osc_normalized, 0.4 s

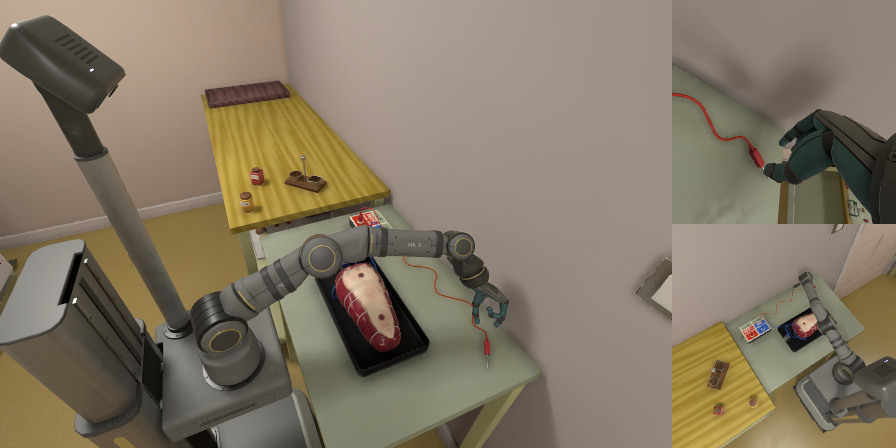R 658 -177 73, -22 -31 -93, 82 -57 0, 18, tips 13 18 105, 12 61 106, 6 37 62. Base. Camera 148 -495 772, 28 73 -63, 93 -37 -2

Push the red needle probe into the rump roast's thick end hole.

[0.009, -0.041, -0.087, 0.032, -0.024, -0.049, 0.54, 0.000, 0.000, 0.000, 0.000, 0.000, 0.000, 0.000, 0.000, 0.000, 0.000, 0.000, 0.000]
